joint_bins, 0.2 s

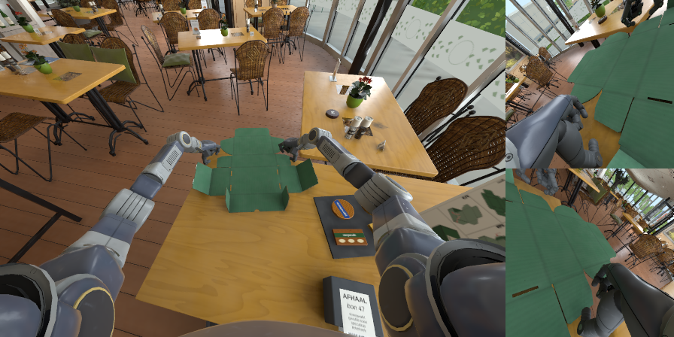R joints 27 62 -71 36 82 -44 -39, 687 -208 12, 2 2 -100, 83 56 3, 26, tips 16 18 107, 16 76 108, 6 43 74, -10 40 66, -21 39 60. L joints 19 57 -52 35 65 -48 -38, 692 169 11, 3 -2 -100, -81 58 -3, 26, tips 16 -18 107, 16 -75 107, 6 -44 74, -10 -40 66, -21 -39 60. Torso joints 581. Base. Head -3 52. Camera 110 -3 656, 62 -3 -79, -5 -100 0

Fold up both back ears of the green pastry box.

124 128 136 112 136 127 109 71 128 128 128 128 128 128 128 128 128 128 128 128 128 128 128 117 130 131 115 130 135 125 70 128 128 128 128 128 128 128 128 128 128 128 128 128 128 128 128 128 128 128 128 128
